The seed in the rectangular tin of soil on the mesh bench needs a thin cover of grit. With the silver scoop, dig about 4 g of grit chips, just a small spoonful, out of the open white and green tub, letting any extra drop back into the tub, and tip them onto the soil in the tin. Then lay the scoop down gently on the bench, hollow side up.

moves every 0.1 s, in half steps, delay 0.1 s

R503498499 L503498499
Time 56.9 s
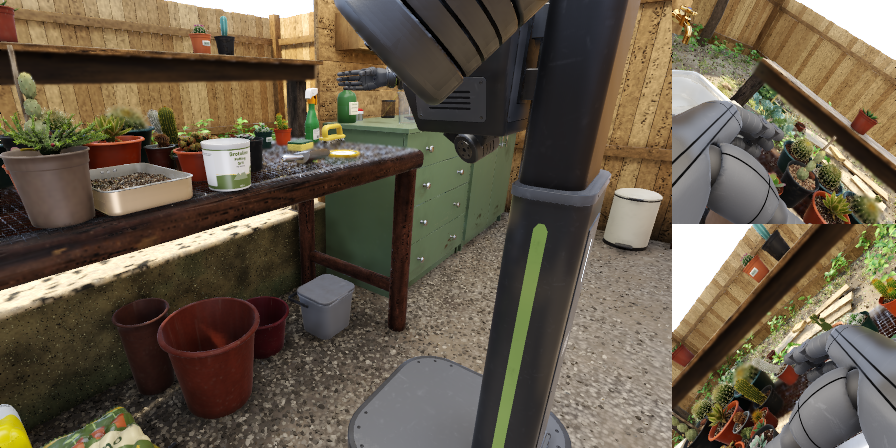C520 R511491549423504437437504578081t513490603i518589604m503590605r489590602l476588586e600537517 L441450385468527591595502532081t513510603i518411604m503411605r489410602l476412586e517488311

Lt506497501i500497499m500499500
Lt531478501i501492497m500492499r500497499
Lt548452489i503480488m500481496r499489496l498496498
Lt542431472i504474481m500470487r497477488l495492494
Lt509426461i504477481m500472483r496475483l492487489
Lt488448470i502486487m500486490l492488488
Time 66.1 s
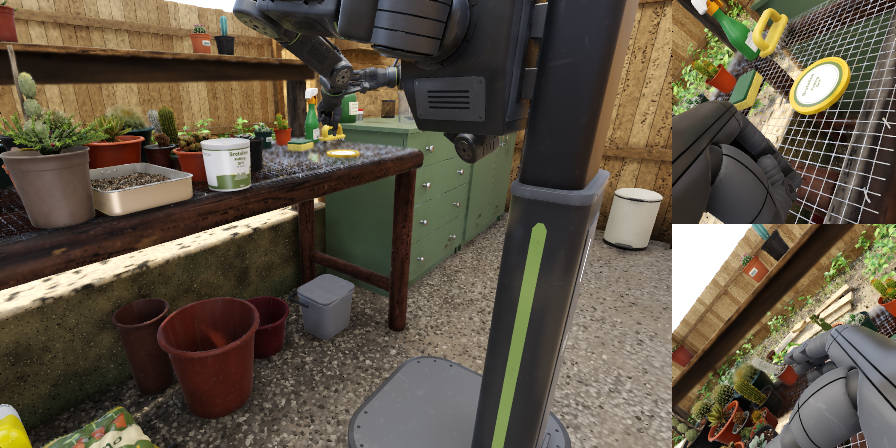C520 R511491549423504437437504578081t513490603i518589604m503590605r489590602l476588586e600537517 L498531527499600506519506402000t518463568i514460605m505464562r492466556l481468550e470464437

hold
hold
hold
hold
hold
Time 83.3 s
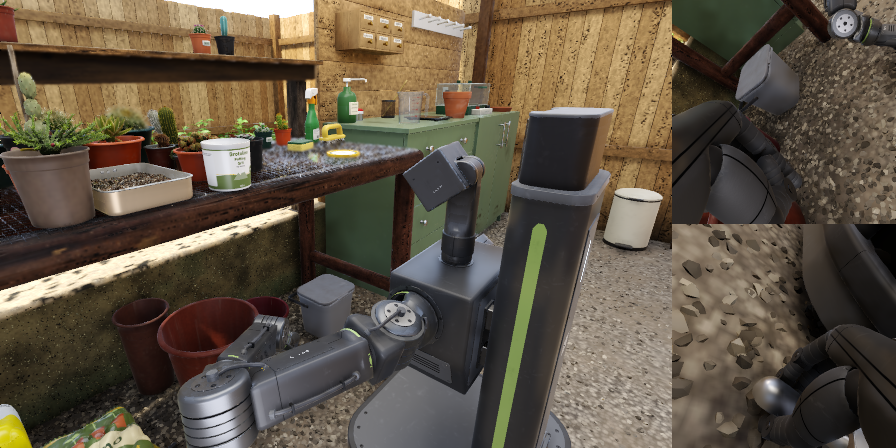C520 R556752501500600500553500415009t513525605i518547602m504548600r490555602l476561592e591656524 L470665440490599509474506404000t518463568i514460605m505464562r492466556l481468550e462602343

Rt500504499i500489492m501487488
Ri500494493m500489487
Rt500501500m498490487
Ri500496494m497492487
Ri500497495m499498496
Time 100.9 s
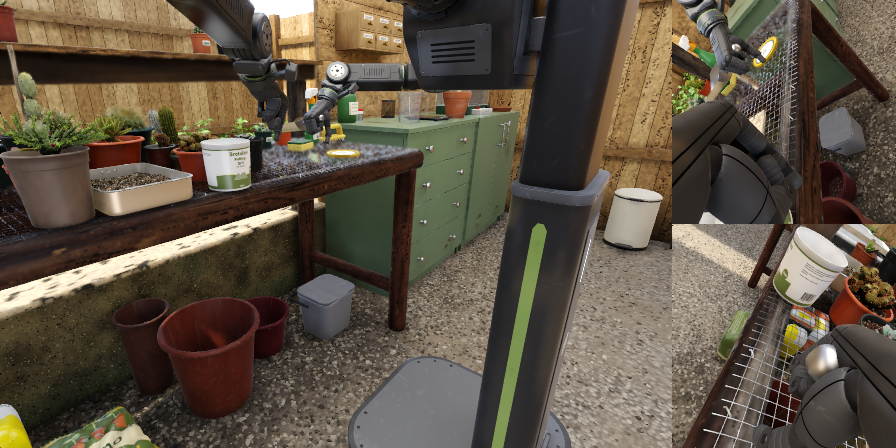C520 R488537520512598484421500438006t513517605i518536555m506534553r492532551l482531546e574490537 L470523440490599509474506404000t518463568i514460605m505464562r492466556l481468550e462460343

R490564509484502487500
R493552506490500492500
R499538502
R502530501
hold
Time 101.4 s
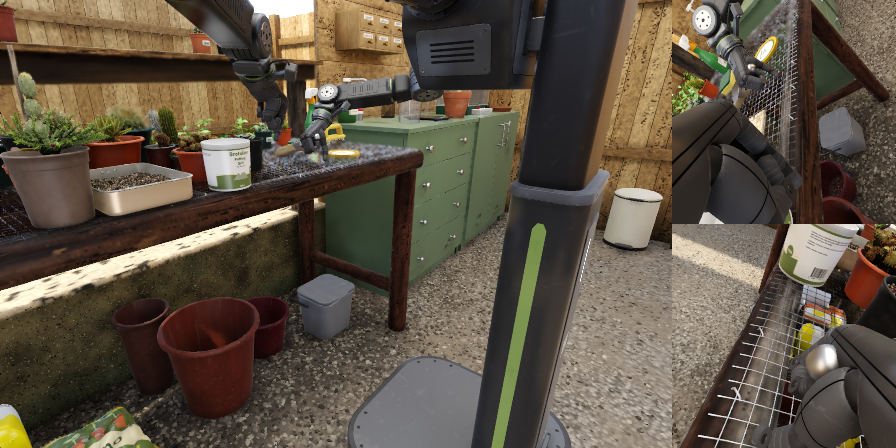C520 R486549521520595474421500438006t513517605i518536555m506534553r492532551l482531546e565495531 L470523440490599509474506404000t518463568i514460605m505464562r492466556l481468550e463460343

R502506501
R502502501500500500500i499498498m498500501r499500497l500501499
Ri499498497r499500495l499501499
Ri499497495m498501501r499500494l498502498
R503498499t500494500i499496502m499498507r500496504l501498505
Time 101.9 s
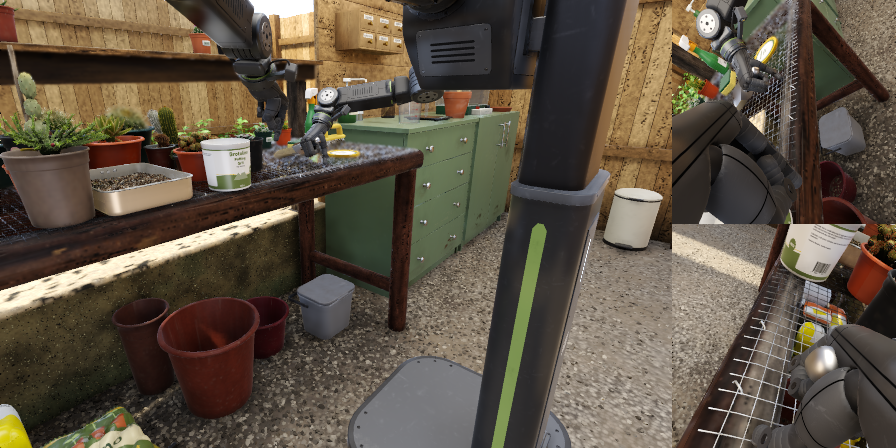C520 R486551521520595475421500438004t513517605i517534555m504533555r491530550l481530546e565497530 L470523440490599509474506404000t518463568i514460605m505464562r492466556l481468550e462460343

Rt500496500i500498505m501501510r500500510l502501509
Ri501501509m502502511r501501511l504502509
Ri502503511m501502510r501503511l503503509
Ri501502509m500500507r500503510l501504509
Ri500498504m500498505r500501508l499504509
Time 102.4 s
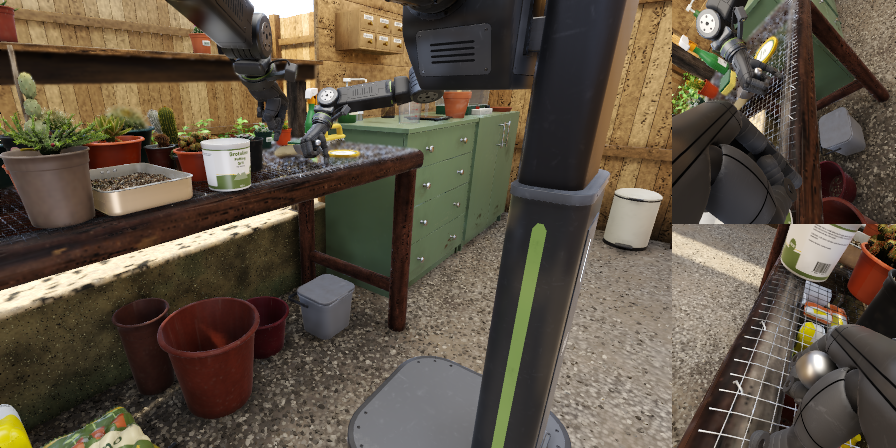C520 R486551521520595475421500438008t513513605i518533566m505534569r492530564l484531558e565497530 L470523440490599509474506404000t518463568i514460605m505464562r492466556l481468550e462460343

Ri499496502m500498505r500499506l498504509
Ri499495502m500498505r500498505l500500505
Ri498495501m500499505r500499505l501497502
Ri498495500m500499505r500499505l502496501
Ri498495501m500500506r500500505l502496501
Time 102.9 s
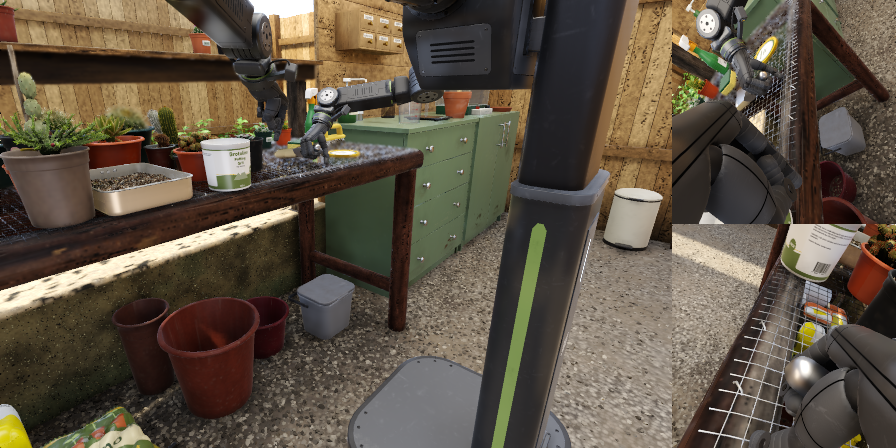C520 R486551521520595475421500438004t513513605i516527570m505532578r492529574l483533568e565497530 L470523440490599509474506404000t518463568i514460605m505464562r492466556l481468550e463460343

Ri500498504m500500506r500500505l502496501
Ri501501507m500500506r500500506l501499503
Ri502504510m500501506r500501506l500501505
Ri501504509m500501505r500501505l499503506
Ri500503507l498504507
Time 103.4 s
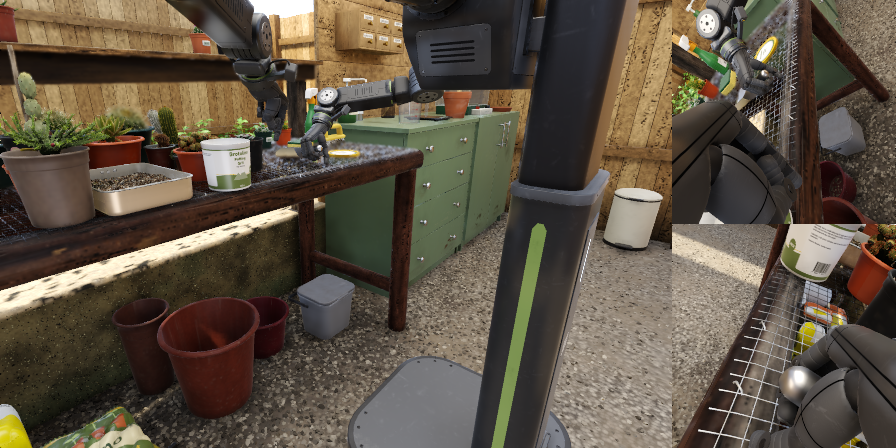C520 R486551521520595475421500438003t513513605i516526578m505532587r492530583l485530572e565497530 L470523440490599509474506404000t518463568i514460605m505464562r492466556l481468550e463460343

Ri500502506l498505506
R503496499i500502505l499504505
Ri500502505l499502504
Rl501499501
Rl501498499
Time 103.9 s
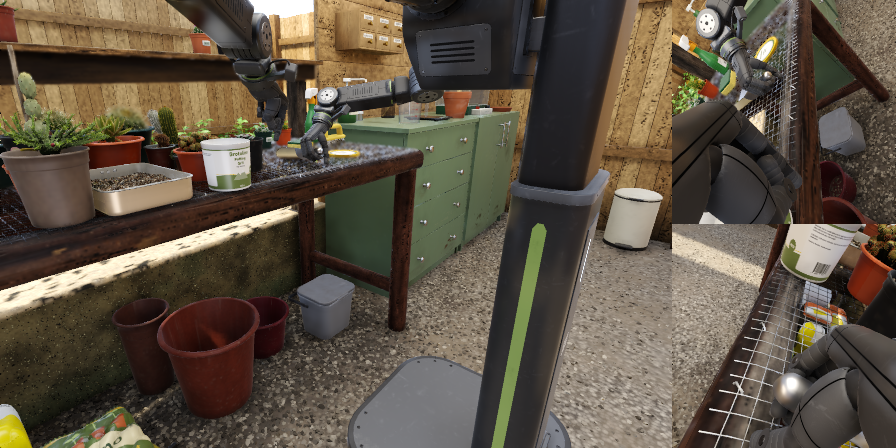C520 R486551521520595475421500438006t513513605i517530589m505532590r492531586l482536582e565496530 L470523440490599509474506404000t518463568i514460605m505464562r492466556l481468550e463460343

Rl502497498
Rl502496496
Rl503496495
Rl502496495
Rl500499499
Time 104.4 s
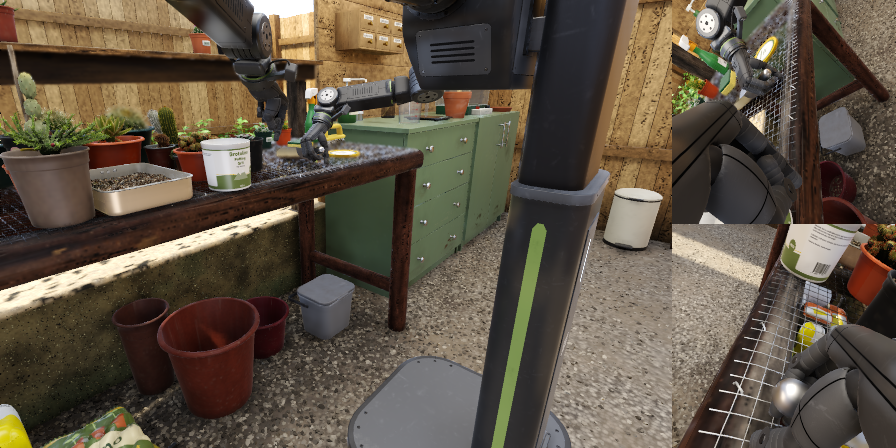C520 R486551521520595475421500438006t513513605i517531590m505532590r492530586l484531578e565496530 L470523440490599509474506404000t518463568i514460605m505464562r492466556l481468550e463460343

Rt500499500i500503505m499509509r499509509l498507507
Ri501515510m499514511r499514510l497512509
Ri500516509m499515510r499515510l498513508
Ri500517508m500517508r500516508l500514506
Ri500518506m500517506r500517506l501515504
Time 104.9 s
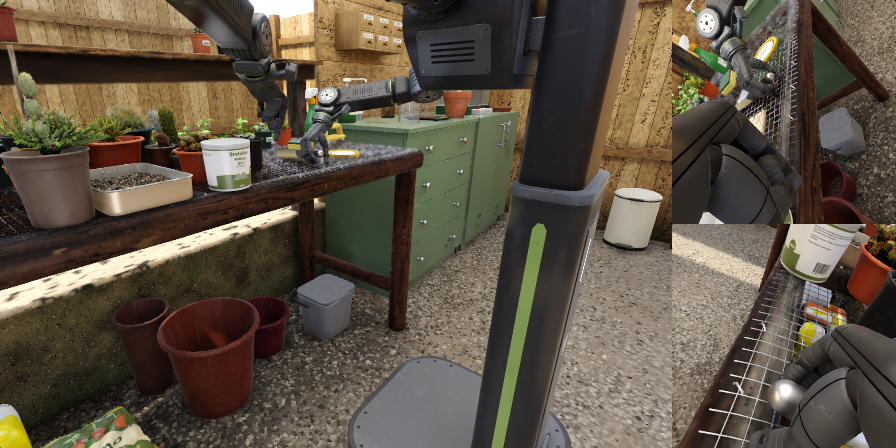C520 R486551521520595475421500438021t513512605i517545600m503547601r491545597l481543587e565496530 L470523440490599509474506404000t518463568i514460605m505464562r492466556l481468550e463460343

Ri500518504m500516504r500518505l501516503
Ri501519502m500514501r499518503l499514502
Ri501519501m500514500r499517501l498509501
Ri501513500m500513499r499514499l498506501
Rm500509499l498505501
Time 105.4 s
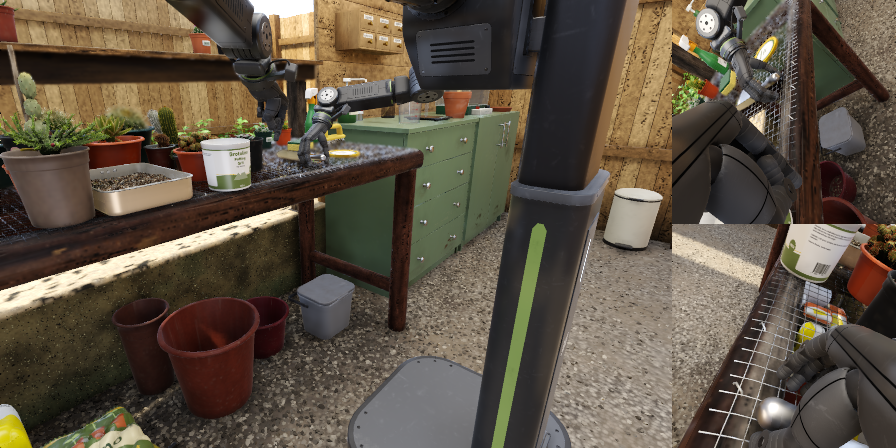C520 R486551521520595475421500438049t513512605i518575606m503572606r490573604l480564591e565496530 L470523440490599509474506404000t518463568i514460605m505464562r492466556l481468550e463460343

Rl499504501
Rl499505500
Rl499505500
Rl499505499
Rl499505499 Lt500500501i500498501
Rl499505499 Lt499500511i499489503m500499507r500500502
Lt498512529i500473503m499491525r500502515l501502509
